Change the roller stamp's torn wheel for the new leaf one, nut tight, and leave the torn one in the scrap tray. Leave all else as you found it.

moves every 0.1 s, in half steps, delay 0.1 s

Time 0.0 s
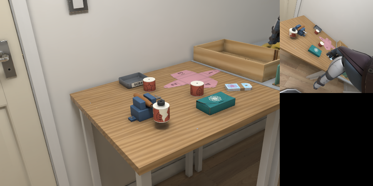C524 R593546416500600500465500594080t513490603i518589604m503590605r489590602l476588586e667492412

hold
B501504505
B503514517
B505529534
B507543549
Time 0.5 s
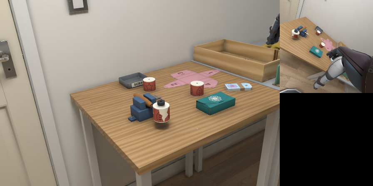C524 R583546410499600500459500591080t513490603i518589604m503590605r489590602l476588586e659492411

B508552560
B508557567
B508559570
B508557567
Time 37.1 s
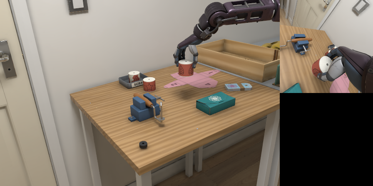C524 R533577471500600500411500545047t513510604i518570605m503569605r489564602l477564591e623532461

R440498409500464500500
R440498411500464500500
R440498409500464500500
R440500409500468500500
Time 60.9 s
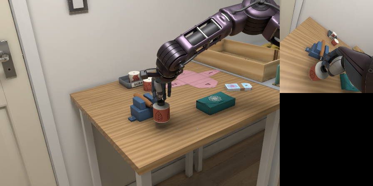C524 R511591438499600502480498598013t513534599i520560606m503560605r490560603l475560593e579529434

R502512494496498498500t499467505i498511500m500507500r500506500l501508499
R500508494498488498500t500477502i499502499m500502500l501504499e506510514
R500488496498472500500t500498500i499497499e520490516
R502484498500456500500t500507500e530478519
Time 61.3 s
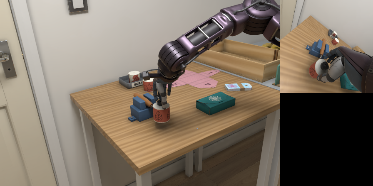C524 R511592438500600500470500596051t512504604i519569606m503566605r490566603l477567592e580529436

R502490498500444500500i499498500e537482527
R500494498500438500500t500505500e541492535
R500492500498438500500i500499500
R500490500500438500500i500499500
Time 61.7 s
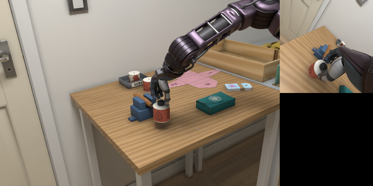C524 R511590438500600500438500579043t512511604i518567605m503566605r490566603l477567592e588527443

R500494498500438500500t500501500
R500494498500438500500t500501500i500499500
R502492498500438500500
R502492498500438500500
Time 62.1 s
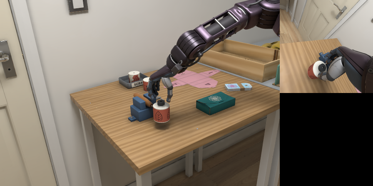C524 R511589438500600500410500544041t512512604i518566605m503566605r490566603l477567592e595530450

R500494498500436500500
R500498498500450500500
R500500498500474500500
hold
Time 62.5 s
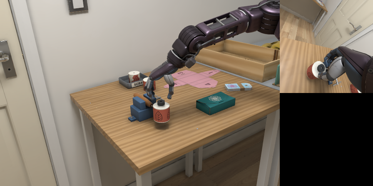C524 R511588438500600500400500507041t512512604i518566605m503566605r490566603l477567592e599536455

hold
hold
R500498498
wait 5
R500500496
hold
hold
hold
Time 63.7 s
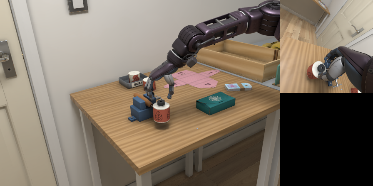C524 R511588438500600500400500507041t512512604i518566605m503566605r490566603l477567592e598536455

R502512498t500505500i500495500m500495500r500494500l500494500
R502524498
R500526498t500505500i500495500m500495500r500494500l500494500
R500518498t500504500i500495500m500495500r500494500l500494500
R500510498t500504500i500495500m500495500r500494500l500495500
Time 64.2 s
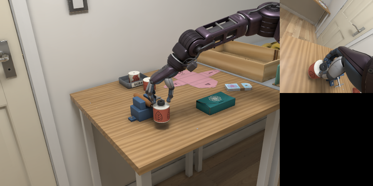C524 R511592438500600500400500507030t512517604i518560605m503560605r490559603l477561592e598538456

Rt500504500i500495500m500495500r500494500l500495500
Rt500504500i500495500m500495500r500494500l500495500
Rt500504500i500495500m500495500r500494500l500495500
Rt500504500i500498500m500500499r500494499l500495500
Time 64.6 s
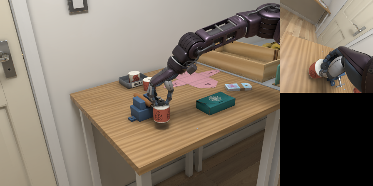C524 R511593438500600500400500507020t512522604i518554606m503555606r490550603l476553592e598538456

Rt500501500i500498500m500499500r500497499
Rt501512497i499492498m500496499
Rt503524491i499486495m500492497
Rt503527489i499484494m501490496
Rt502521492i499487495m501492497
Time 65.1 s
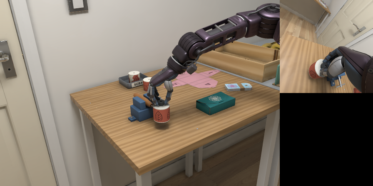C524 R511593438500600500400500507016t513525604i518553606m504554605r490547602l476550592e598538456

R500498498500502500500t502521492i499486495m501491497r500499500l500498500
hold
R500498498500500500500
R500498498500516500500
R500500498500548500500
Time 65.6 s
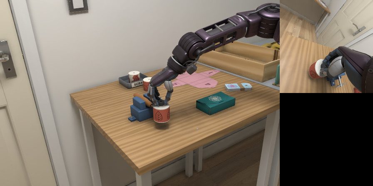C524 R511593438500600500401500511016t513525604i518553606m504554606r490546602l476548592e598537455

R502500498500572500500e475454463
R502498500502582500500t505524490i499485494m500489495
R502498500500584500500t508527489i499484494m500486495
R502498502500586500500t511529487i498483493m500485494
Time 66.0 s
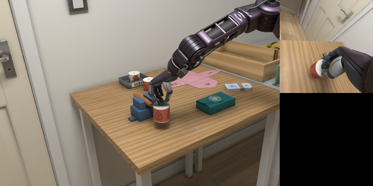C524 R511593437500600500420500560014t505526603i519550605m504556606r490546602l476548592e591530447

R504498502500574500500t514529487
R506498502502554498500t517529487m500484493
R506498502500536498500t519529487
R504498500500486500500t522529486
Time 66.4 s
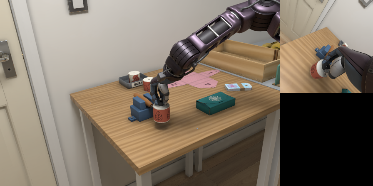C524 R510593437500600500447500585012t501527602i519548604m503556606r489547602l476548592e584528440

R506498500500474502500
Rt510527486i498489495r501495498
Rt495514493i499486494m502486495r501496499l500498500
Ri499485494
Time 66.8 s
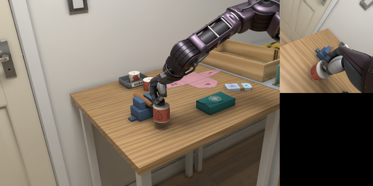C524 R509594438498600500440499580000t522543597i517548604m502552605r490545601l476548592e586529442

R504498496500500500500i499484494l500498500
Rt495512494i497483493m501487495r500498499l501498500
Rt495513493m501487495l501498500
Rm501487495l500498500
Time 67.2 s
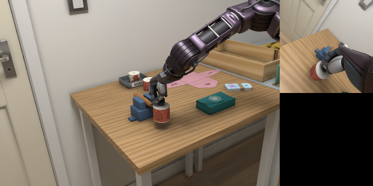C524 R510593438498600501440498580000t522543598i524547605m503552606r490543601l477545592e586529442

R502498498500500500500t495514492m501486494l500498500
Rt495515492i492484493
hold
Rt495514491l500499500
Ri492484493
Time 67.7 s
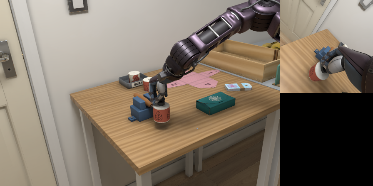C524 R509593438497600501440498580000t522543598i525546605m504550606r490542600l477543592e586529442

R504500494t495509493i492488495m500490495r500503501l499502501
R508500490498502498500t491490502i494502500m499505499r499516503l497512503
R510500490496500496500t490466506i495523503m499520500r499527503l498527501
Rt490457505i499528501m499523499r500528501l501527499
R510502496t489453504i499525500m500520499l502521497
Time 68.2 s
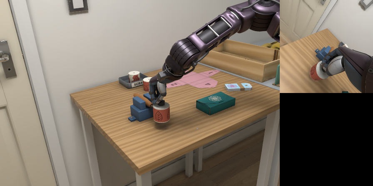C524 R510593437499600500440500580045t514512604i519570608m503570606r489570603l475570593e586529442

R504502500500498500500t495474499i499512498m500510499r500510499l502511497
R500484498t499494500r500504499
R498454498t501503501i499501499l501503499
R500426498t501505501i499500499
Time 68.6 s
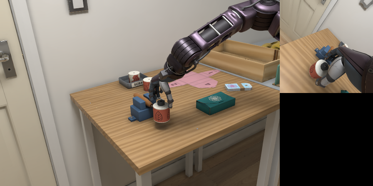C524 R511589437499600500440500580066t512499604i518578606m504577605r490576602l477577591e587527442

R500410498500500498500
R500412496e513452470
R498420496500500498500i500499500e511454468
R500442496500500498500e507470478
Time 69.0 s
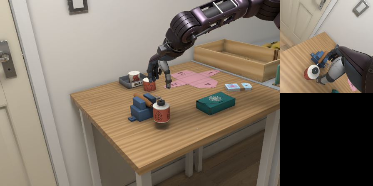C524 R510572437500600500440500580063t512501604i518577606m504577605r490577602l477578591e590518437

R500470498
hold
hold
hold
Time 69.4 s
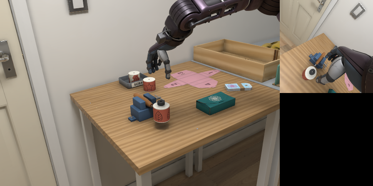C524 R510568437501600499440501580062t512501604i518576606m504577605r490577602l477578591e590517436

hold
hold
hold
hold
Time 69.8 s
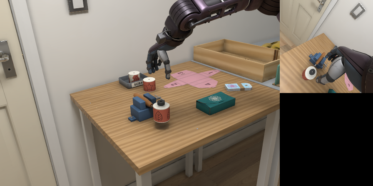C524 R510568437501600499440501580062t512501604i518576606m504577605r490577602l477578591e590517436

hold
hold
hold
hold
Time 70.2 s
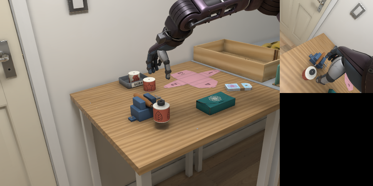C524 R510568437501600499440501580062t512501604i518576606m504577605r490577602l477578591e590517436

done
